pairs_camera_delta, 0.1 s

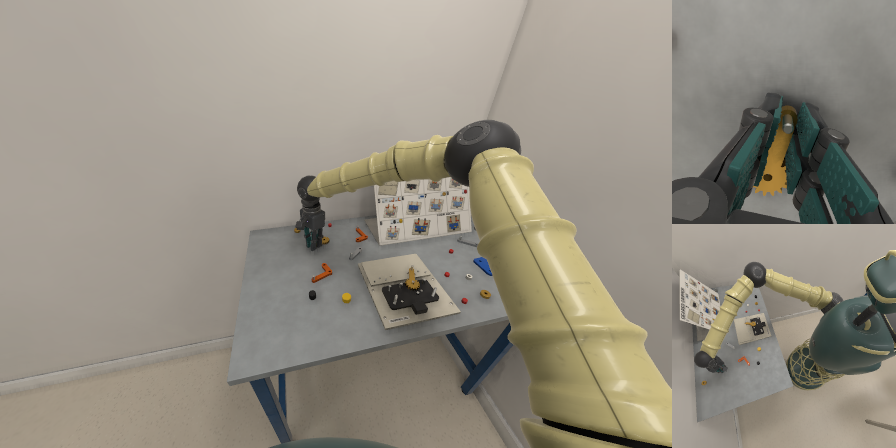R -85 74 872, 0 83 56, -69 -41 60, 16. Base. Camera 577, 0 -82 -57

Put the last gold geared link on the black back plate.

position x=+6 y=-11 z=-12 rotation rx=+0.0 ry=+1.6 rz=+1.1 grip=-16 | base forward=+0 left=+0 turn_left=+0.0
